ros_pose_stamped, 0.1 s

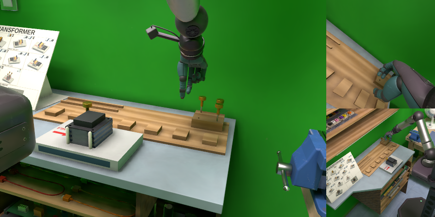R 644 -164 139, 2 2 -100, 100 8 2, 36, tips 15 21 125, 23 72 125, 6 72 125, -10 40 66, -21 39 60. Base. Camera -103 -341 361, 89 29 -34, 33 -94 6
pose: {position: {x: 0.6443, y: -0.1644, z: 0.1394}, orientation: {x: 0.677, y: 0.736, z: 0.013, w: 0.001}}
gripper: {position: 0.0360}
thumb: {thumb_x: 0.0152, thumb_y: 0.0211, thumb_z: 0.1245}
index: {index_x: 0.0234, index_y: 0.0722, index_z: 0.1252}
middle: {middle_x: 0.0061, middle_y: 0.0720, middle_z: 0.1254}
ring: {ring_x: -0.0101, ring_y: 0.0403, ring_z: 0.0663}
little: {little_x: -0.0213, little_y: 0.0390, little_z: 0.0597}
base: {forward: 0.0000, left: 0.0000, turn_left: 0.000}

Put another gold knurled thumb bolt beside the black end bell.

pose: {position: {x: 0.6882, y: -0.2302, z: 0.1385}, orientation: {x: 0.683, y: 0.730, z: 0.008, w: 0.000}}
gripper: {position: 0.0362}
thumb: {thumb_x: 0.0153, thumb_y: 0.0209, thumb_z: 0.1245}
index: {index_x: 0.0235, index_y: 0.0717, index_z: 0.1252}
middle: {middle_x: 0.0067, middle_y: 0.0722, middle_z: 0.1254}
ring: {ring_x: -0.0101, ring_y: 0.0406, ring_z: 0.0659}
little: {little_x: -0.0210, little_y: 0.0390, little_z: 0.0597}
base: {forward: 0.0002, left: 0.0000, turn_left: 0.000}
